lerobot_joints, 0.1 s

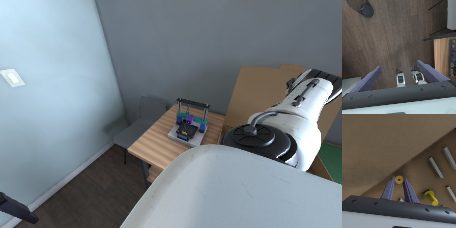R joints 63 117 -143 54 -17 49 33, -124 -757 31, 0 0 -100, -72 69 0, 29. L joints 85 25 -79 92 -94 99 -115, 479 94 192, 0 0 -100, 0 -100 0, 128. Torso joints 404. Base. Head -60 34. Camera 114 -77 591, 41 -72 -57, -87 -50 0
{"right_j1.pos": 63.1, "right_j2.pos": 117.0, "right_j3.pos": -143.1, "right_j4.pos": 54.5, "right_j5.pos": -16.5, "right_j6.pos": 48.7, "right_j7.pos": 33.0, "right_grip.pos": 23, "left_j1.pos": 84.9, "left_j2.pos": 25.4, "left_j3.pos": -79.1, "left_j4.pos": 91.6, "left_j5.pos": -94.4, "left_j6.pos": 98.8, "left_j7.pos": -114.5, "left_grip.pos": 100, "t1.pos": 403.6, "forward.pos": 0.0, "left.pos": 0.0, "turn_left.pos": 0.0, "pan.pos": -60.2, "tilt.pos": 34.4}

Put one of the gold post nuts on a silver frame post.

{"right_j1.pos": 52.4, "right_j2.pos": 120.7, "right_j3.pos": -132.5, "right_j4.pos": 59.2, "right_j5.pos": -17.4, "right_j6.pos": 50.5, "right_j7.pos": 32.4, "right_grip.pos": 14, "left_j1.pos": 84.9, "left_j2.pos": 25.4, "left_j3.pos": -79.1, "left_j4.pos": 91.6, "left_j5.pos": -94.4, "left_j6.pos": 98.8, "left_j7.pos": -114.6, "left_grip.pos": 100, "t1.pos": 403.7, "forward.pos": -0.2, "left.pos": 0.0, "turn_left.pos": 0.0, "pan.pos": -60.1, "tilt.pos": 34.4}
